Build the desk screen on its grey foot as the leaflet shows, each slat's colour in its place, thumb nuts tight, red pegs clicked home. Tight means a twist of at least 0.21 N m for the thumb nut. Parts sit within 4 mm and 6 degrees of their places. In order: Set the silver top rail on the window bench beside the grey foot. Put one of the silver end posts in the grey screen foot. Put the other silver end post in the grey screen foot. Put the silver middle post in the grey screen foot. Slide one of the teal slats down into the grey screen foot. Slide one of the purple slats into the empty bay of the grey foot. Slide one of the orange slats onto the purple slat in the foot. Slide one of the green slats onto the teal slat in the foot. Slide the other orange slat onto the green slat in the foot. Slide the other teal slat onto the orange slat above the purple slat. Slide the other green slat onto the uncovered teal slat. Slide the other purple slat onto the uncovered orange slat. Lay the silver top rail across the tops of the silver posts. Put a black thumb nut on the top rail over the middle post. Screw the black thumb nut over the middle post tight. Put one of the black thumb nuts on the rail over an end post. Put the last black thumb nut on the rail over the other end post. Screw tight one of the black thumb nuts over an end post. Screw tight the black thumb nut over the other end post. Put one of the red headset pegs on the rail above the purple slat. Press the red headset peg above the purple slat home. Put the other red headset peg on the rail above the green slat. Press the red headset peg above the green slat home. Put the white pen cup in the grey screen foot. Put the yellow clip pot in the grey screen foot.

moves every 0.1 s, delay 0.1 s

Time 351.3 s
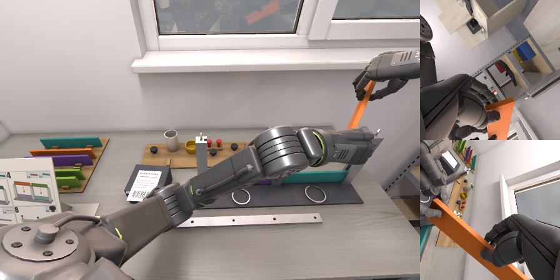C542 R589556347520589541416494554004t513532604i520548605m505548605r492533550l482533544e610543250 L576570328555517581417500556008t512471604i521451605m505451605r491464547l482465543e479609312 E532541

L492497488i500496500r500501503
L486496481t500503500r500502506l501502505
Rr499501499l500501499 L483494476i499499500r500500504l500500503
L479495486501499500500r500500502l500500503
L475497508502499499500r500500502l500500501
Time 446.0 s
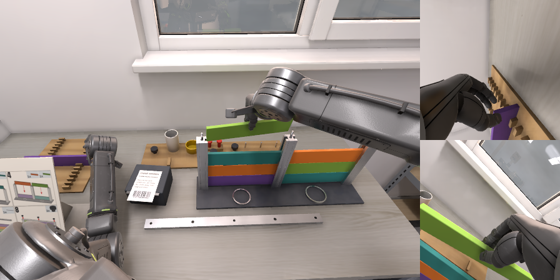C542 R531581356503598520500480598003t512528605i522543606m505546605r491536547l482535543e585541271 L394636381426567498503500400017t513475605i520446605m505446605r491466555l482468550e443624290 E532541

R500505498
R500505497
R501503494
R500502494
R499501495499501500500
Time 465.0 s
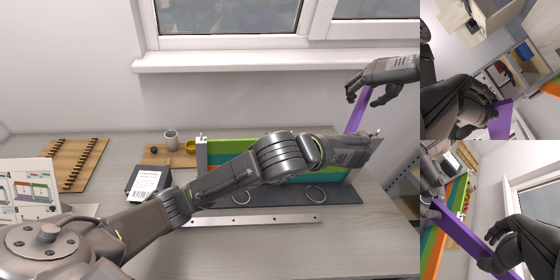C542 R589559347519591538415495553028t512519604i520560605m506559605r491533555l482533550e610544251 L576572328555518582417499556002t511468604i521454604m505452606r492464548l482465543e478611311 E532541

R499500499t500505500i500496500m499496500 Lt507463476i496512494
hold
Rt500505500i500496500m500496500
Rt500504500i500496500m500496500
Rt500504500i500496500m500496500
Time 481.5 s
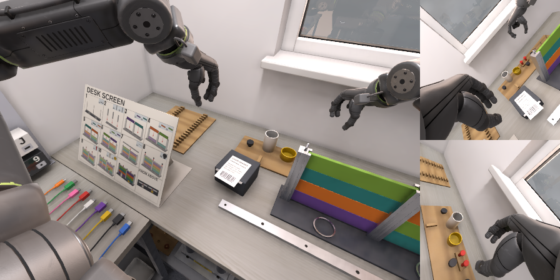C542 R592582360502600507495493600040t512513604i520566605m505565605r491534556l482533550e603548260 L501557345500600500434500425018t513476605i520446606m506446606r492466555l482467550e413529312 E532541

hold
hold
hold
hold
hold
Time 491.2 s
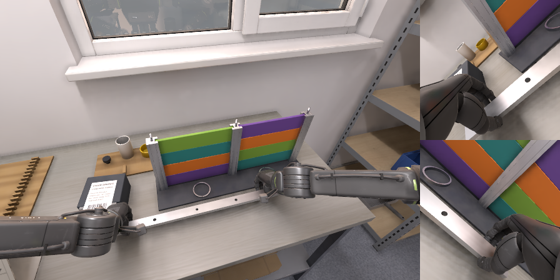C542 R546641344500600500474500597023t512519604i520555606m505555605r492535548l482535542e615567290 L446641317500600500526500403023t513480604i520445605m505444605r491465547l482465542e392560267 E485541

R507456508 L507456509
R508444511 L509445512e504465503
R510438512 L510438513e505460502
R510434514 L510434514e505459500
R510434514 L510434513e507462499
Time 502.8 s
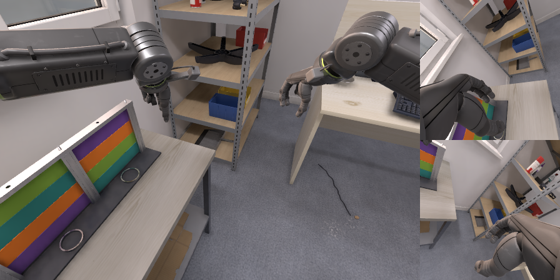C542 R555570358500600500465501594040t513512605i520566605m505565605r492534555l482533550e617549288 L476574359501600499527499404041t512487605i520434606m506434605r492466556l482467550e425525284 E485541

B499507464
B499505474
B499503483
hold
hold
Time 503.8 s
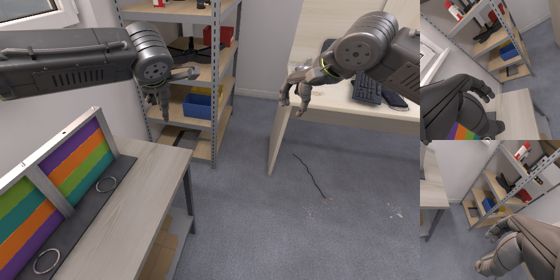C542 R555570358500600500465501594040t513512605i520566605m505565605r492534555l482533550e617549288 L476574359501600499527499404041t512487605i520434606m506434605r492466556l482467550e425524284 E485541

R500521499e499521501 L499521499e501522501
R499523499e499525501 L499524499e501526501
R499520499e499521501 L499520499e501522501
Re499512501
hold
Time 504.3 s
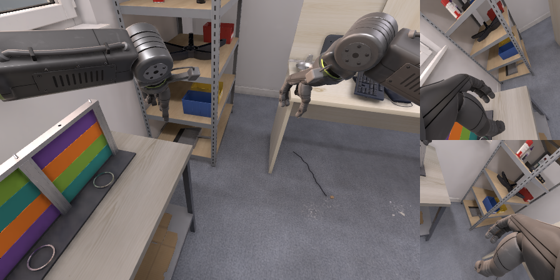C542 R555571358500600499465501594040t513512605i520566605m505565605r492534555l482533550e617549287 L476575359501600499527499404041t512487605i520434606m506434605r492466556l482467550e425525284 E485541

hold
hold
hold
hold
E510500
E534500
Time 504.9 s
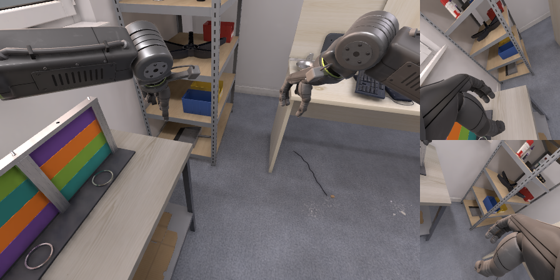C542 R555570358500600500465501594040t513512605i520566605m505565605r492534555l482533550e617548287 L476574359501600499527499404041t512487605i520434606m506434605r492466556l482467550e425524284 E485541

E568500
E602500
E626500
E635500
E627500
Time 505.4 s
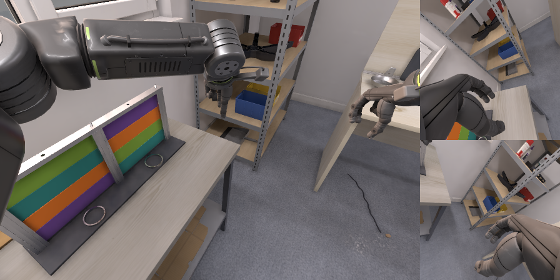C542 R597570332500600499500501600040t513512605i520566605m505565605r492534555l482533550e630548245 L522574360501600499492499400041t512487605i520434606m506434605r492466556l482467550e449524307 E505541

E602500
E566500
hold
hold
hold
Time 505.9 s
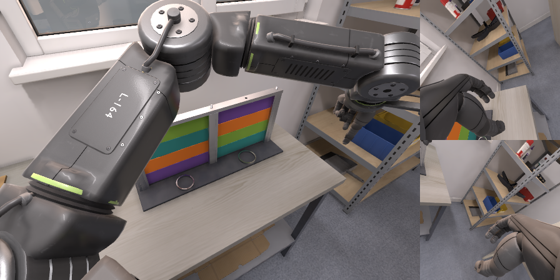C542 R635570275500600499547501588040t513512605i520566605m505565605r492534555l482533550e623548183 L583574336500600499446499416041t512487605i520434606m506434605r492466556l482467550e493524324 E534541

hold
hold
hold
L491499504e494495501
L482499509500501500500e484490503
L468498518500502500500e470489508
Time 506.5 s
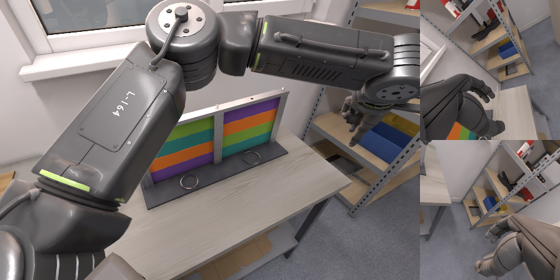C542 R636570273500600499549501587040t513512605i520566605m505565605r492534555l482533550e622548181 L583574335500600499444499417041t512487605i520434606m506434605r492466556l482467550e494524324 E534541

L457497524500503500500e458494513
L447497530500503500500e448499516
L441497532500504500500e442503516
L439497534500504500500e439506513
L438496534500504500500e439509510
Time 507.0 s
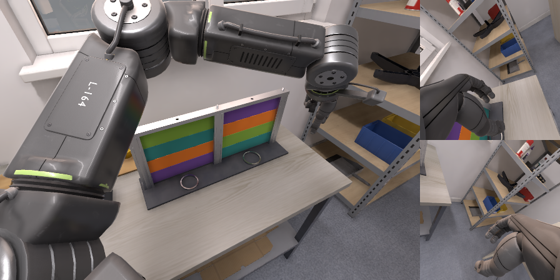C542 R636570273500600499549501587040t513512605i520566605m505565605r492534555l482533550e623548181 L565573346500600499441499420041t512487605i520434606m506434605r492466556l482467550e477522329 E534541

L439497534500504500500e441516508
L438497535500503501500
L438497535500504501500
L438497535500504501500
L439497534500504500500
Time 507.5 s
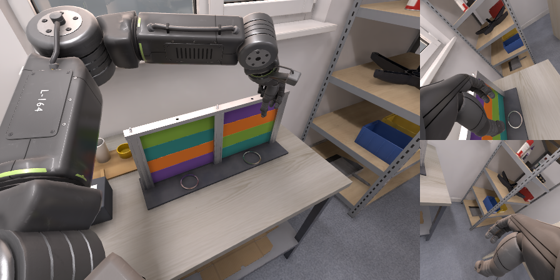C542 R636570273500600499549501587040t513512605i520566605m505565605r492534555l482533550e623548180 L540572361500600499436499423041t512487605i520434606m506434605r492466556l482467550e451527332 E534541

L439499534501503500500e454517491
L439503534501503500500e456518489
L439507534501503501500e462518489
L440513534500504501500e466520489
L441519533500504501500
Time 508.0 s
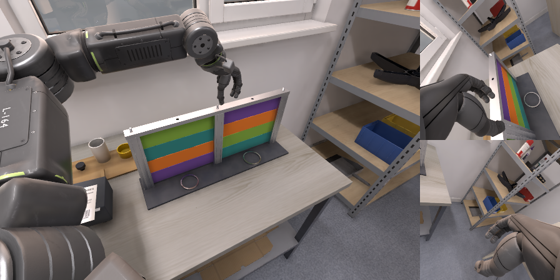C542 R636570273500600499549501587040t513512605i520566605m505565605r492534555l482533550e623548181 L515573376500600500432500427041t512487605i520434606m506434605r492466556l482467550e431536329 E534541

L443525532500504500500
L446530530500503500500
L449536528500503500500
L452541527
L455546525501503500500
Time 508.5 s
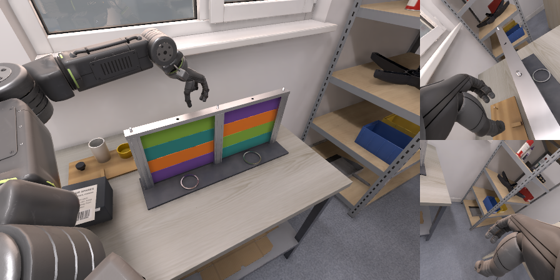C542 R636570273500600499549501587040t513512605i520566605m505565605r492534555l482533550e623548181 L492585389501600499428500430041t512487605i520434606m506434605r492466556l482467550e420545324 E534541

L458550523
L459552522501502500500
L461553521501502501500
L461553521501502501500e506512505
L463553520501502501500e510511508
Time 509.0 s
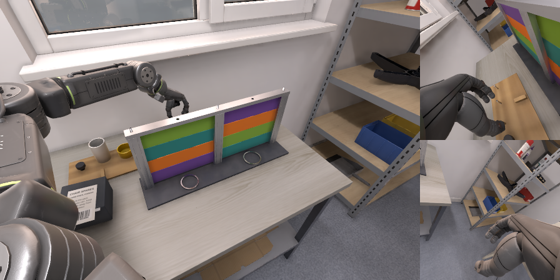C542 R636570273500600499549501587040t513512605i520566605m505565605r492534555l482533550e623548181 L475606399500600499426500433041t512487605i520434606m506434605r492466556l482467550e417552323 E534541

L468551518501502500500
L476547513
L485539507
L493529503
L498517500
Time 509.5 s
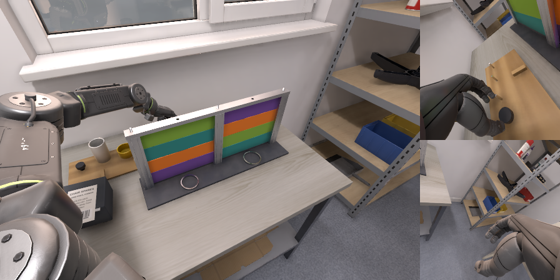C542 R636570273500600499549501587040t513512605i520566605m505565605r492534555l482533550e623548180 L464627406501600500424500435041t512487605i520434606m506434605r492466556l482467550e421558326 E534541

hold
hold
hold
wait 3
L502498498
hold
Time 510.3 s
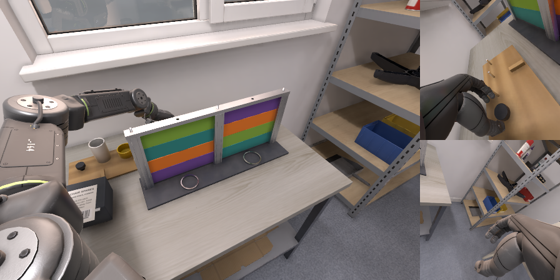C542 R636570273500600499549501587040t513512605i520566605m505565605r492534555l482533550e623548181 L464630406500600500424500435041t512487605i520434606m506434605r492466556l482467550e422560327 E534541

hold
hold
L500505499
L500511499
L500515499500501500500
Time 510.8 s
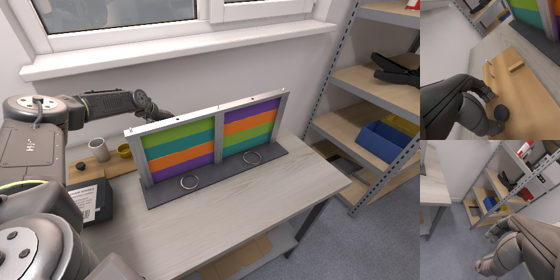C542 R636570273500600499549501587040t513512605i520566605m505565605r492534555l482533550e623548181 L464630406500600500424500435041t512487605i520434606m506434605r492466556l482467550e422560327 E534541

L500515499
L500510499
hold
hold
hold
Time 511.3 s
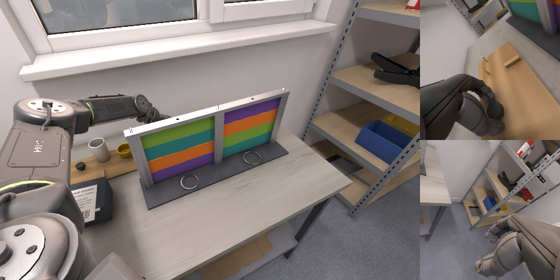C542 R636570273500600499549501587040t513512605i520566605m505565605r492534555l482533550e623548181 L464635406500600500424500435041t512487605i520434606m506434605r492466556l482467550e424562328 E534541

Lt500496500i500504500m500503500
L500500499t500494500i500506500m500505500
Li500506500
Lt500494500i500507500m500505500
Lt500495500i500507500m500505500
Lt500495500i500507500m500505500
Lt500499499i500502499m500505500
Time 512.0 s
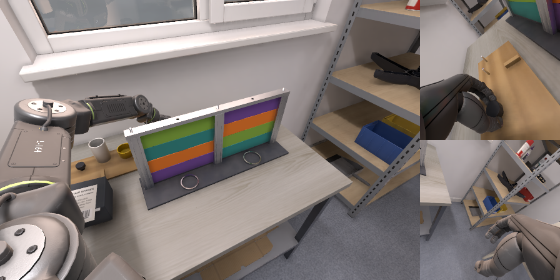C542 R636570273500600499549501587040t513512605i520566605m505565605r492534555l482533550e623548181 L464636406500600500424500435026t512481605i520443606m506441605r492466556l482467550e424562328 E534541

Lm500505500
Lt501494499i499505499m500501500
Lt501488498i499507499m500502499r500500498l500500498
Lt501490499i499506500m500500499
Li499505499m500502499r500500497
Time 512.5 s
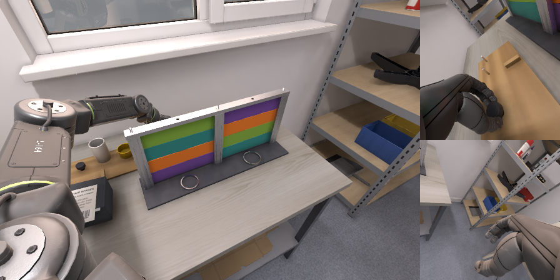C542 R636570273500600499549501587040t513512605i520566605m505565605r492534555l482533550e623548181 L464635406500600500424500435024t512481605i520445606m506444606r492466555l482467550e424562328 E534541

Lt501492499l501500498
Li499506498r500500498
hold
Lr500499498l500499498
L500495499t501491498
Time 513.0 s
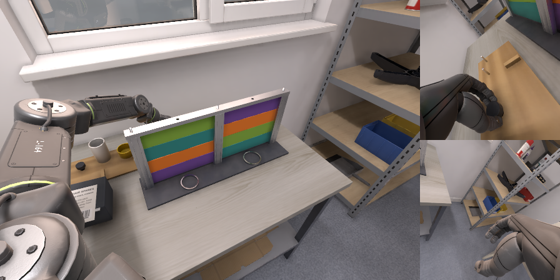C542 R636570273500600499549501587040t513512605i520566605m505565605r492534555l482533550e623548181 L464635406500600500424500435024t512480605i520445606m506443605r492466552l482467547e424562328 E534541

L500487499r500499498
L500481499
L500478499m499503499
L499482498t502491498r500499499l500500499
L499488499
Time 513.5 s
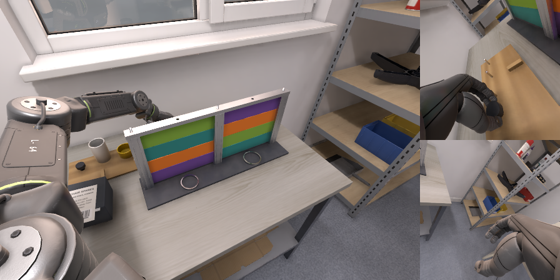C542 R636570273500600499549501587040t513512605i520566605m505565605r492534555l482533550e623548181 L464631406500600500424500435023t512480605i520445606m506443605r492465550l482466545e422560327 E534541

hold
Li499507498
Lr500500499
Lt501490498
R500499499
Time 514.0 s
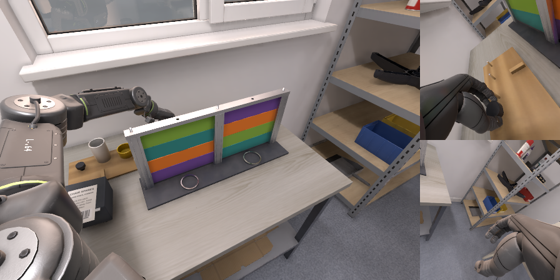C542 R636570273500600499549501587040t513512605i520566605m505565605r492534555l482533550e623548181 L464628406500600500424500435023t512480605i520445606m505444605r492464549l482466544e422559326 E534541

R500495499e501497502 L500495499e502493502
R500488499e501490502 L500487499e502485502
R500479499e500481501 L500478499e502477501
R500471498e501476502 L500470498e500475500
R499468498e500473502 L500468498e500473500
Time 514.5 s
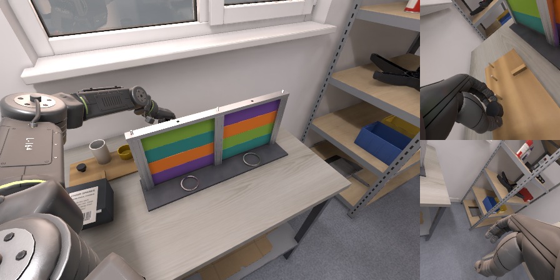C542 R636570273500600499549501587040t513512605i520566605m505565605r492534555l482533550e623549181 L464628406500600500424500435023t512480605i520445606m505444605r492465548l482466544e422558326 E534541

R499471499e501474502 L500471499e501475500
R500472499e500473502 L500471499e502473500
R500474499e500474501 L500474499e502474501
R500476499e500475501 L500474499e501475501
R500478499e500478501 L500477499e502479500
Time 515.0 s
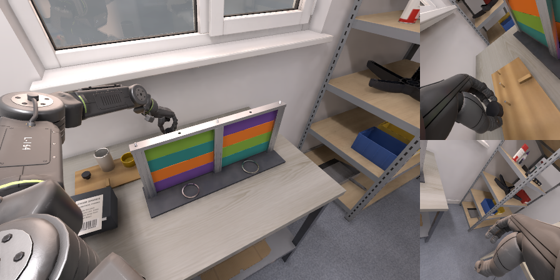C542 R636568273500600499549501587040t513512605i520566605m505565605r492534555l482533550e623548181 L464626406500600500424500435023t512480605i520445606m505444605r492465548l482466544e421558326 E534541

R500479499e500479501 L500478499e502480500
R500480499e501479500 L500480499e502481501
R500485498e500480499 L499485499e503481502
hold
Lt501490498m501504498
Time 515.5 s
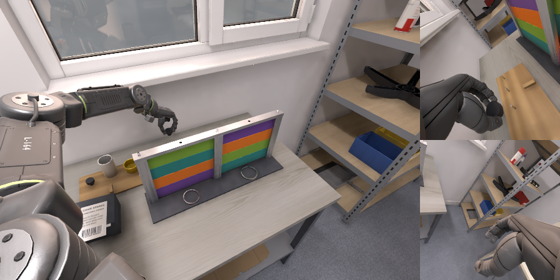C542 R636569273500600499549501587040t513512605i520566605m505565605r492534555l482533550e623548181 L464627406500600500424500435023t512480605i520445606m505444605r492465548l482466544e422558326 E534541

R499499499
hold
hold
L500498498
L501498498500499501500
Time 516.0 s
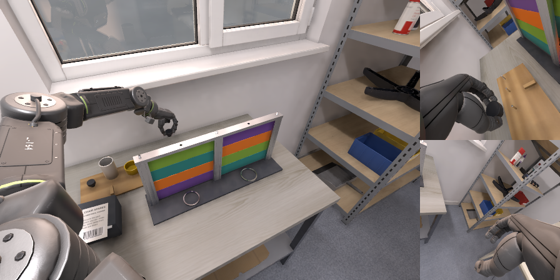C542 R636570273500600499549501587040t513512605i520566605m505565605r492534555l482533550e623548180 L464628406500600500424500435023t512480605i521445606m506444605r492465548l482466544e422558326 E534541

L505493495500496501500
L511487492500492500500
L520476487500485500500
L529468482500479499500
L537460477500474500500e490485493
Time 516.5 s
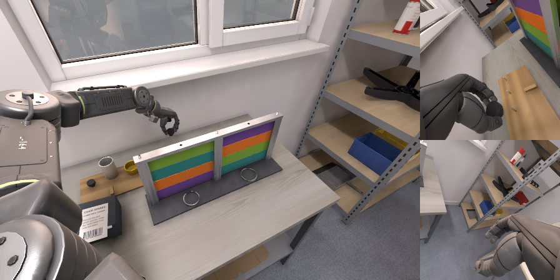C542 R636570273500600499549501587040t513512605i520566605m505565605r492534555l482533550e623548180 L467625404500600500429499429023t512480605i521445606m506444605r492465548l482466544e420556325 E534541

L542455474500470499500
L544455474500468499500
L545457474501466499500
L545463474501466499500
L546467473501466499500e533478518
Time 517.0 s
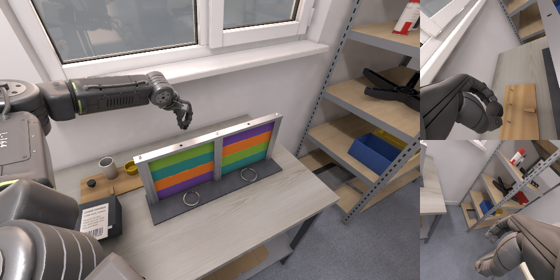C542 R636570273500600499549501587040t513512605i520566605m505565605r492534555l482533550e623548181 L484608394500600499463499407023t512480605i521445606m506444605r492465548l482466544e418550324 E534541

L546473473500466499500e542473520
L546476473500466499500
L544481473500467500500e554471518
L540487475499470500500e557467513
L528498482500479500500e547470507
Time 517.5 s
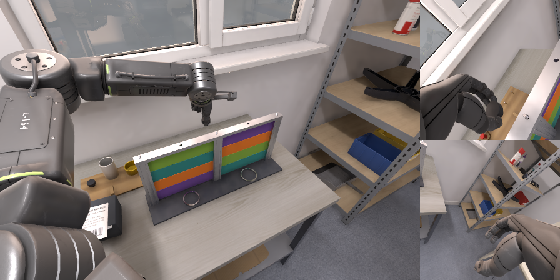C542 R636570273500600499549501587040t513512605i520566605m505565605r492534555l482533550e623548181 L503597383501600500512500401023t512480605i521445606m506444605r492465548l482466544e434540331 E534541

L514508490500488500500e530481503
R499499499 L504510496e514494502
L499507499
hold
hold
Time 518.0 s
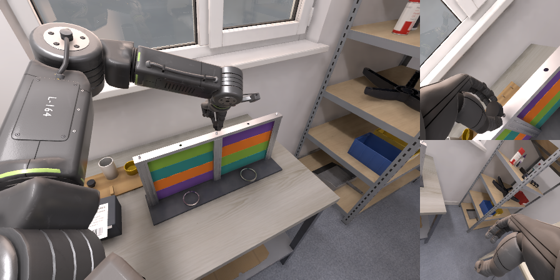C542 R636570273500600499549501587040t513512605i520566605m505565605r492534555l482533550e623548181 L510598378501600501530500405023t512480605i521445606m506444605r492465548l482466544e446533333 E534541

hold
Lt503490498m499503499
hold
hold
L498500500
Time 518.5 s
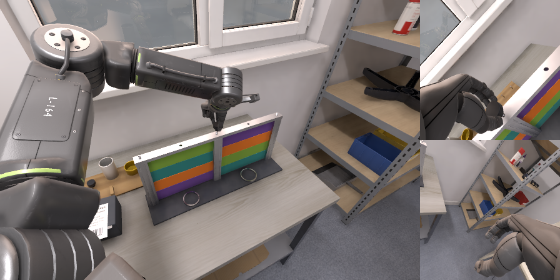C542 R636570273500600499549501587040t513512605i520566605m505565605r492534555l482533550e623548180 L510599378501600500530500405023t513480605i521445606m505444605r492465548l482466544e446533333 E534541

hold
hold
Lt500490498
hold
hold
L498501499
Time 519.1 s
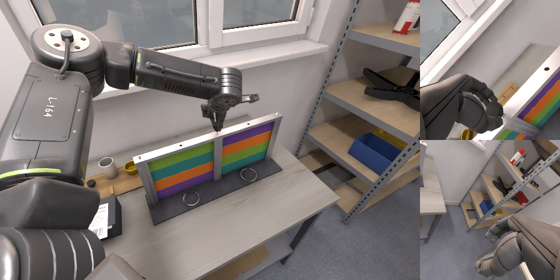C542 R636570273500600499549501587040t513512605i520566605m505565605r492534555l482533550e623548180 L510599378501600500530500405023t512480605i521445606m505444605r492465548l482466544e446534333 E534541

L498503498500500501500
L498505498
L499505499
L499505499
L499505499
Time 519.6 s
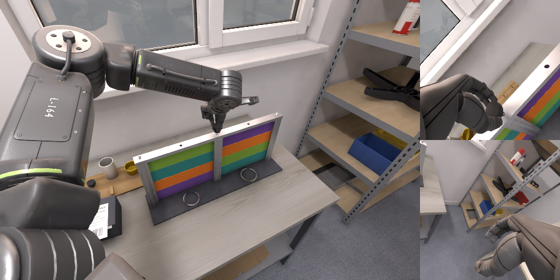C542 R636570273500600499549501587040t513512605i520566605m505565605r492534555l482533550e623548180 L510600378500600500530500405023t512480605i521445606m505444605r492465548l482466544e446534334 E534541

L499504499
hold
hold
hold
L499499499500511500500
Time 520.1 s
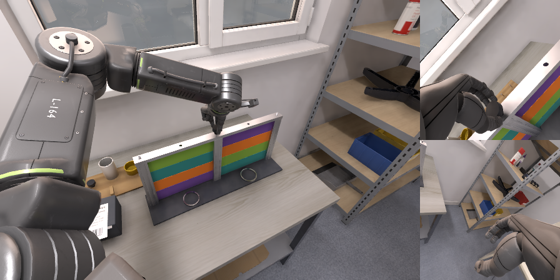C542 R636570273500600499549501587040t513512605i520566605m505565605r492534555l482533550e623548180 L510602378500600500530500405023t512480605i521445606m505444605r492465548l482466544e447535334 E534541

L499499499500524500500
L499499499499541500500
L499500499499553500500t501490498l500499499e456525491
L498499499500561500500
L498499499501564499500
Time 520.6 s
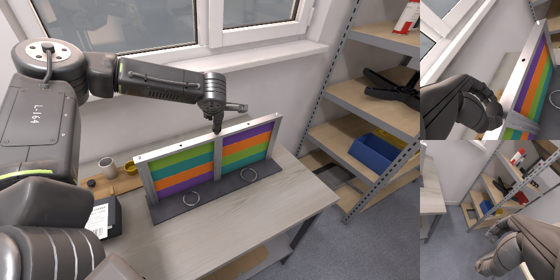C542 R636570273500600499549501587040t513512605i520566605m505565605r492534555l482533550e623548180 L510602378499600499484499401023t512479605i521445606m505443605r492465548l482465544e438538332 E534541

L498500499501565499500
L498500499500565499500t500490498i498508498m500504499r500499499
L498499499500565499500
L498499500500565498500
L499500500500565498500i499509498
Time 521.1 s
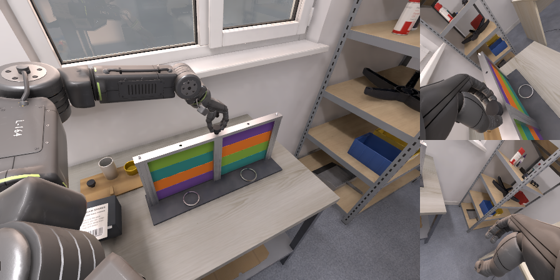C542 R636570273500600499549501587040t513512605i520566605m505565605r492534555l482533550e623548180 L510602378498600499411498454023t513479605i520443606m505443605r492464548l482465543e426546329 E534541

L499500500500566498500e534513517
L499500500500566498500t498492498i499509498e545508519
L499499499499563498500i499508498
L500499499499545499500t498493498m501504499
L500499499499525499500t498494499r500501501l501501501
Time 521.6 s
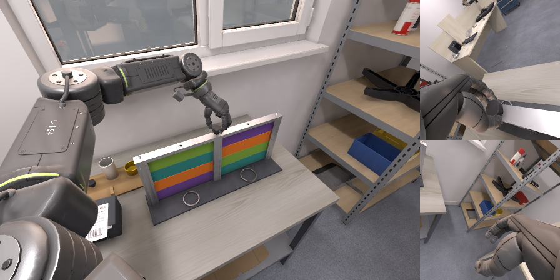C542 R636571273500600499549500587040t513512605i520566605m505565605r492534555l482533550e623549181 L510602378500600500410500543023t513478605i521443606m505443605r492464547l482465543e439551335 E534541

L499499499
Lt499492498i498508498
hold
Lt499494499i499507499m500503499
L499499500500495501500t500497499i500503499m500502499
L499499500500487500500t500500501i501500500m500501500
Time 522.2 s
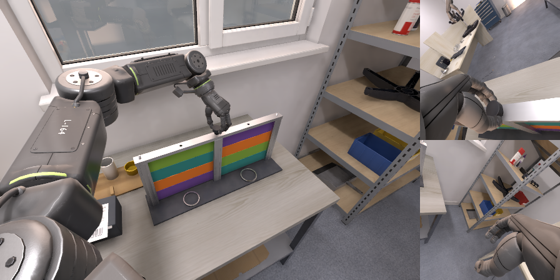C542 R636571273500600499549501587040t513512605i520566605m505565605r492534555l482533550e623549180 L510602378501600500416501555023t512479605i520444606m506443605r492465549l482466544e445552336 E534541

L499500500500472500500t500501500i500499500m500499500e477493493
L498500500500454500500t500501500i499498500m500498500
L498500499500440500500t500502500i499498500m500497500
L498499498500432500500t500503500i499498500m500497500
L499499498501431499500t500504500i499496499m500496500r500500502l500500501
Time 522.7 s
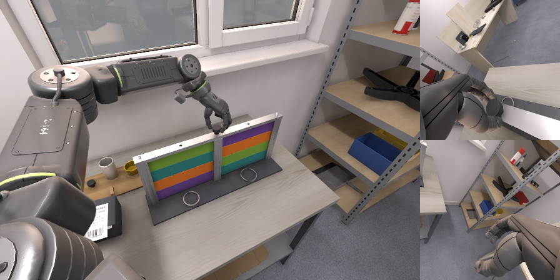C542 R636570273500600499549501587040t513512605i520566605m505565605r492534555l482533550e623548180 L509602378499600500401499513028t512481605i521440606m506440605r492465549l482466544e435549333 E534541

L501498497501433498500t501502500
L502498498501434498500m499499500r500503503l500501504e494494496
L502498499501433498500i500500499m499501500r500502503
L501498500501431499500i500501500r500501503
L500498501501429499500t500499499r500500502e535489514
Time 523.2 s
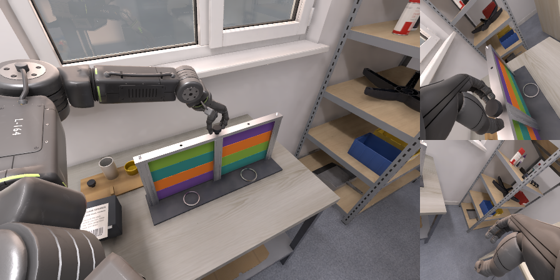C542 R636570273500600499549501587040t513512605i520566605m505565605r492534555l482533550e623548181 L510602378499600499433498426034t512484605i520437605m505437606r492467552l482467547e427545329 E534541

L500498500501429500500r500500502l500500501e548482516
L500499500501429500500i500501500l500500501e560471514
L500499499501437501500l500500501e563465509
L499498500502457501500r500499501l500500501
hold
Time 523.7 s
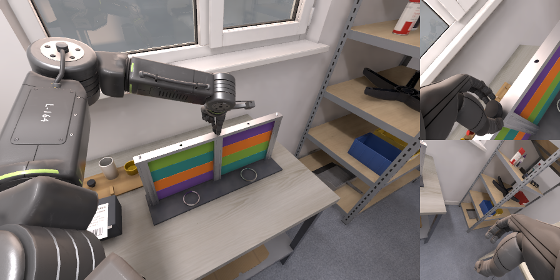C542 R636570273500600499549501587040t513512605i520566605m505565605r492534555l482533550e623548181 L510602378501600499526498403032t512483604i520438605m505438605r492467554l482467549e445536334 E534541

L498498499500493501500
hold
hold
L499500499500502500500t500499500i500501500m500502500
L500500499500505500500t500496500i500505500m500505500
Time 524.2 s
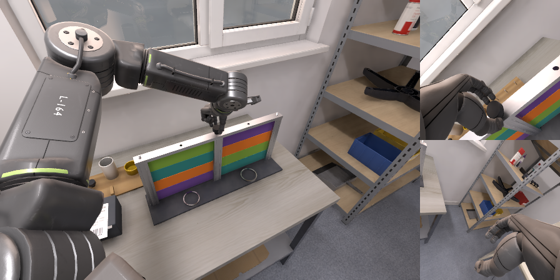C542 R636570273500600499549501587040t513512605i520566605m505565605r492534555l482533550e623548180 L510602378500600500543500410032t512483604i520438605m505438605r492466555l482467550e451533334 E534541

L499500499500509500500m500505500
L499499500500514500500t500496500i500505500m500505500
L498499500500530500500t500501500i500501500m500501499e477501495
L499500499500547500500t500494499i500503500m500503499e459515493
L499500499500560500500t500487497i499505499m500506498r500500497l500500498e447526490
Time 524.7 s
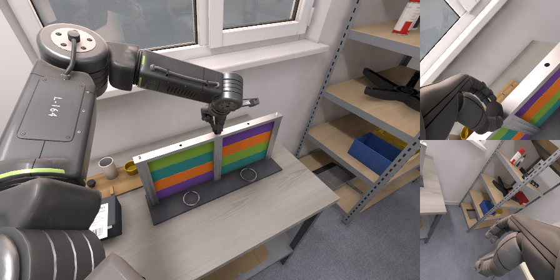C542 R636570273500600499549501587040t513512605i520566605m505565605r492534555l482533550e623548180 L510602378500600500528500404025t513481604i520443605m505443606r492466555l482467550e447534334 E534541

L498500499500566500500t501482495i499508497m500508497l501500498e448534489
L498499499500567499500
L498500500501568499500t500483495i499510497m500510497r500500498l501499498
L498499500501568499500r499500498l500500498
L498499500501567498500t499484496r499500498
